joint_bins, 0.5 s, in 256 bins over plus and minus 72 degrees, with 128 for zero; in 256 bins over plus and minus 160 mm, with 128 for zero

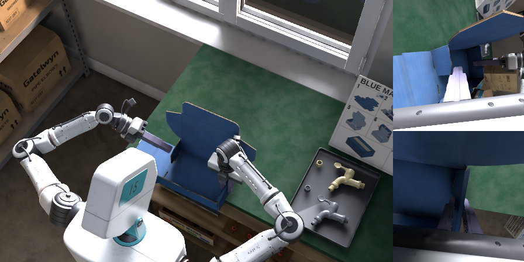R joints 99 33 -89 101 99 -94 67, 445 -120 791, 0 1 -100, 2 -100 -1, 19. L joints 53 66 -47 113 119 -56 39, 455 127 838, 18 -85 -50, 1 -51 86, 0. Torso joints 152. Base. Camera -314 -509 2549, 44 29 -85, 50 -86 -3

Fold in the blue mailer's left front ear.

128 128 128 128 128 128 128 20 112 154 138 149 152 129 114 1 128 128 128 128
